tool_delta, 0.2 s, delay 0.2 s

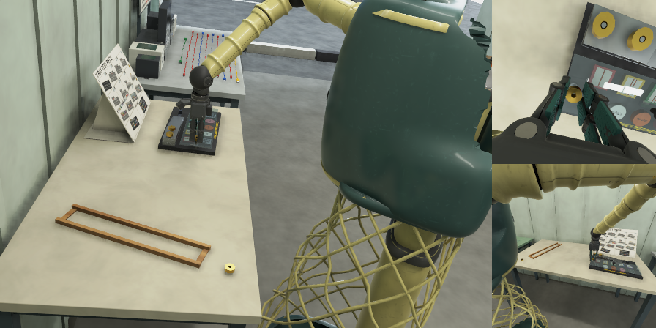R -88 764 1569, 1 100 1, 1 -1 100, 25. Base. Camera 835, 6 48 87, 99 -13 0

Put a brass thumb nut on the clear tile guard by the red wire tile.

R500500511500500500487 B500500500
